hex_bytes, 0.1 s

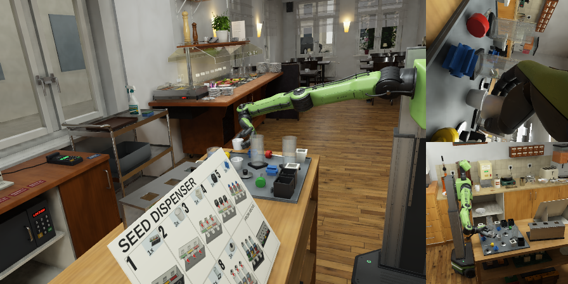R 85 432 1285, -64 47 -61, 68 -3 -73, 40, tips 15 17 124, 24 71 125, 6 72 125, -10 41 58. Base. Camera 519, -2 30 95, 100 8 0

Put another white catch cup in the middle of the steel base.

7658037DC7F07E0805BEA8008147FC8008008008027F37FB800800800800800800
